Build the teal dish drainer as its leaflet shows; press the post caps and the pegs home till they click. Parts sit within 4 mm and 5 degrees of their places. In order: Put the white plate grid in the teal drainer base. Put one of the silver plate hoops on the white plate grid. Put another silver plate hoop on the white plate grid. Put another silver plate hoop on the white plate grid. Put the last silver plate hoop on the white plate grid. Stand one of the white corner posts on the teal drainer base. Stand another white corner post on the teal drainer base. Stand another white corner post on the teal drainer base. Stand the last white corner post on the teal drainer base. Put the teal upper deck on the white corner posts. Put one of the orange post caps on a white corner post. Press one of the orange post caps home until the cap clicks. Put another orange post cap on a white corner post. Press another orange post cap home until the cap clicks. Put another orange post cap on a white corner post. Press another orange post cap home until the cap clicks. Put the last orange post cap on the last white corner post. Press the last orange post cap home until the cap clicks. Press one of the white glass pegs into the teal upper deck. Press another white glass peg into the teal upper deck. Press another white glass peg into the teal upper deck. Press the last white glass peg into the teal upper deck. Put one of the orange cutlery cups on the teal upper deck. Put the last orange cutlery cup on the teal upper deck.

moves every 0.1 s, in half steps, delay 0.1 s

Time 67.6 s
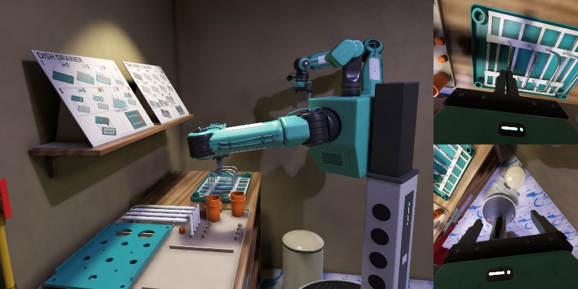C511 R612533657500600500575500566110e704463666 L502607618500600500520500598005e487552526

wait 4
L502498498
hold
hold
hold
L502500498
L500504498
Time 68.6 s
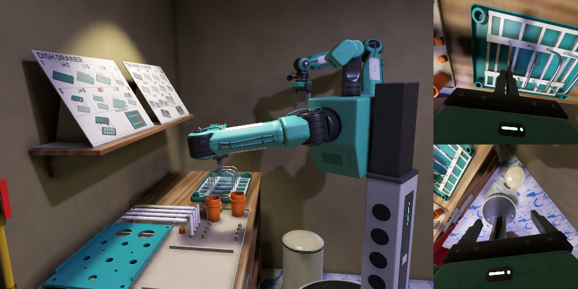C511 R612533658500600500575500566110e704463666 L502607617500600500520500598005e487552525

L500506500
L502508500
L502510500
L502510498500500502500
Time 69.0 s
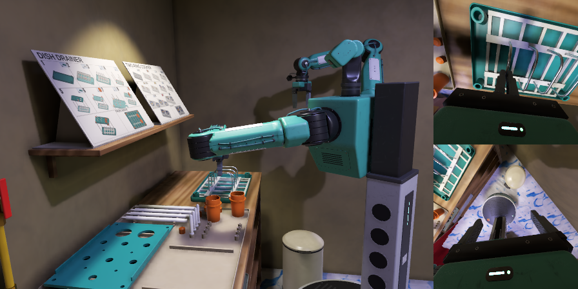C511 R612533658500600500575500566110e704463666 L502609617500600500520500598005e487553525

L502508498
L502508498
L502510500
L502512500
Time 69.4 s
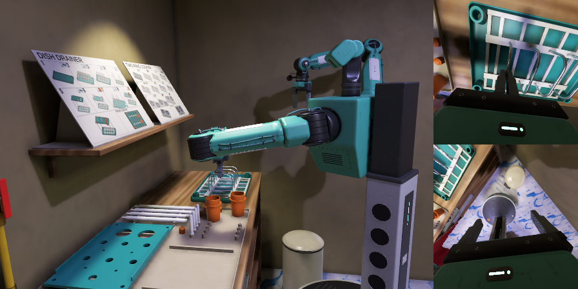C511 R612533658500600500575500566110e704463666 L502611617499600501520500598005e487554525

L502510500
L502508498
L502504498
hold
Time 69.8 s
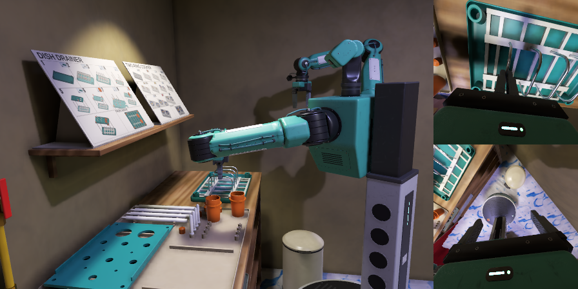C511 R612533658500600500575500566110e704463666 L502613617499600501520500598005e487555525

hold
L502498500
hold
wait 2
L502498498500500500510
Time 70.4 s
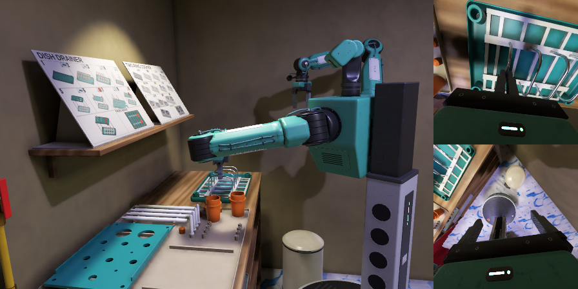C511 R612533658500600500575500566110e704463666 L502613617499600500520500598005e487555525

L502498498500500500506
hold
hold
hold
